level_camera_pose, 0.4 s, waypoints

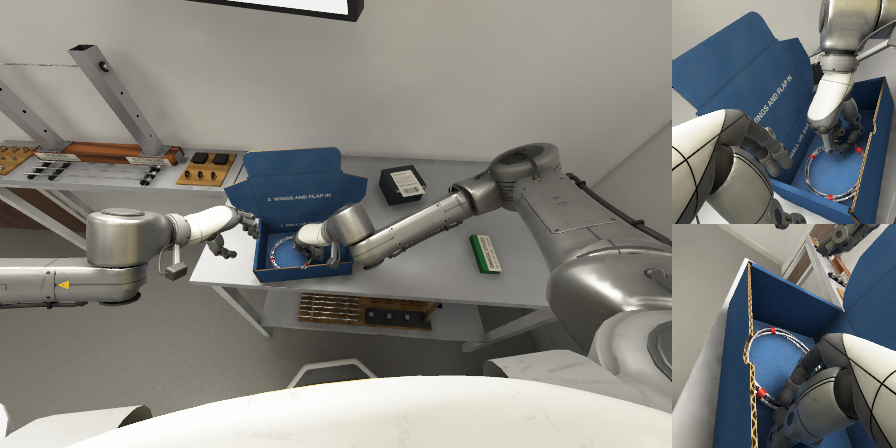R -71 613 340, 0 100 0, -91 0 41, 0, tips 18 42 122, 20 62 123, 7 47 74, -11 44 66. L -224 482 303, 12 99 12, -58 17 -80, 48, tips 13 -18 134, 25 -83 135, 7 -83 135, -11 -84 132. Base. Head -6 53. Camera 1399, 0 80 60, 100 0 0
R482653335500600500409500541000t500500500i500500500m500500500r500500500 L444620326512599512442517420048t500500500i500500500m500500500r500500500 B500500500 E500500

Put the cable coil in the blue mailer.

R483653339500600500409500541000t501512496i501489494m500500497r500500498 Li500501500
